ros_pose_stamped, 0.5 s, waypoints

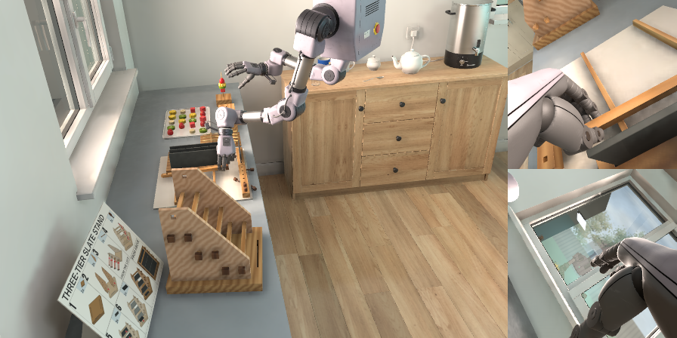R 597 -8 284, 64 57 -51, 2 66 75, 96, tips 15 -12 123, 26 105 124, 5 106 125, -16 106 122, -40 102 103. L 412 372 45, 16 4 -99, 65 -76 7, 8, tips 15 -37 124, 22 -60 125, 5 -59 125, -12 -42 57, -28 -39 52. Base. Camera -808 1762 1083, 52 -69 -50, -82 -57 -6
right_pose: {position: {x: 0.5969, y: -0.0076, z: 0.2844}, orientation: {x: 0.148, y: 0.857, z: 0.388, w: 0.306}}
right_gripper: {position: 0.0960}
right_thumb: {thumb_x: 0.0150, thumb_y: -0.0121, thumb_z: 0.1231}
right_index: {index_x: 0.0259, index_y: 0.1055, index_z: 0.1244}
right_middle: {middle_x: 0.0050, middle_y: 0.1064, middle_z: 0.1253}
right_ring: {ring_x: -0.0161, ring_y: 0.1062, ring_z: 0.1217}
right_little: {little_x: -0.0397, little_y: 0.1020, little_z: 0.1032}
left_pose: {position: {x: 0.4118, y: 0.3719, z: 0.0448}, orientation: {x: 0.935, y: 0.346, z: 0.080, w: 0.010}}
left_gripper: {position: 0.0077}
left_thumb: {thumb_x: 0.0149, thumb_y: -0.0368, thumb_z: 0.1237}
left_index: {index_x: 0.0216, index_y: -0.0595, index_z: 0.1250}
left_middle: {middle_x: 0.0050, middle_y: -0.0595, middle_z: 0.1250}
left_ring: {ring_x: -0.0117, ring_y: -0.0418, ring_z: 0.0567}
left_little: {little_x: -0.0276, little_y: -0.0394, little_z: 0.0515}
base: {forward: 0.0000, left: 0.0000, turn_left: 0.000}

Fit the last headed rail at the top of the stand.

right_pose: {position: {x: 0.5970, y: -0.0075, z: 0.2844}, orientation: {x: 0.148, y: 0.857, z: 0.387, w: 0.306}}
right_thumb: {thumb_x: 0.0150, thumb_y: -0.0120, thumb_z: 0.1231}
right_index: {index_x: 0.0259, index_y: 0.1054, index_z: 0.1244}
right_ring: {ring_x: -0.0161, ring_y: 0.1062, ring_z: 0.1218}
left_pose: {position: {x: 0.4004, y: 0.3886, z: 0.1367}, orientation: {x: 0.960, y: 0.266, z: 0.081, w: 0.011}}
left_gripper: {position: 0.0000}
left_thumb: {thumb_x: 0.0199, thumb_y: -0.0689, thumb_z: 0.1076}
left_index: {index_x: 0.0196, index_y: -0.0405, index_z: 0.1170}
left_middle: {middle_x: 0.0050, middle_y: -0.0425, middle_z: 0.1163}
left_ring: {ring_x: -0.0117, ring_y: -0.0428, ring_z: 0.0558}
left_little: {little_x: -0.0274, little_y: -0.0396, little_z: 0.0511}
base: {forward: -0.0009, left: 0.0005, turn_left: 0.000}
